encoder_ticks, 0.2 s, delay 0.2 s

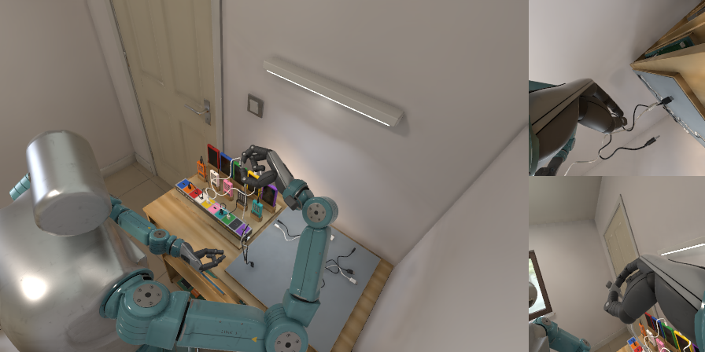R joints 73 56 -23 98 145 -66 19, 398 -193 1373, -46 84 -28, 71 54 45, 4, tips 20 33 106, 20 58 109, 7 45 63. L joints 35 19 -83 110 -40 -19 -18, 361 -153 932, 87 -49 -5, 50 87 0, 0, tips 15 -38 124, 16 -55 125, 6 -44 74. Torso joints 319. Base. Camera 30 -517 1843, 58 39 -71, 63 -77 9
2877,2682,1781,3159,3703,1293,2268,4,20,33,106,20,58,109,7,45,63,2441,2262,1109,3300,1591,1833,1839,0,15,-38,124,16,-55,125,6,-44,74,319,0,0,2048

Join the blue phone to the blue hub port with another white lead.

2853,2683,1803,3183,3708,1303,2271,0,21,41,102,21,46,101,7,45,63,2436,2258,1112,3292,1583,1844,1839,0,15,-38,124,16,-56,125,6,-44,74,319,0,0,2048
